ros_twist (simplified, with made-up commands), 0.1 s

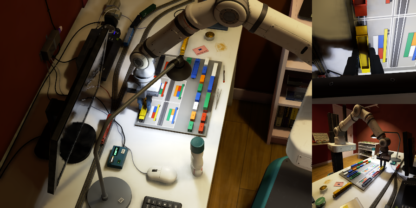R 682 143 34, -3 10 -99, -98 -21 0, 19. Base. Camera 68 1209 1421, 31 -59 -75, -90 -43 -4

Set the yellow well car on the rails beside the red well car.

twist: {linear: {x: 0.001, y: 0.000, z: -0.017}, angular: {x: 0.00, y: 0.00, z: 0.00}}
gripper: {position: 0.016}
cmd_vel: {linear: {x: 0.000, y: 0.000}, angular: {z: 0.00}}
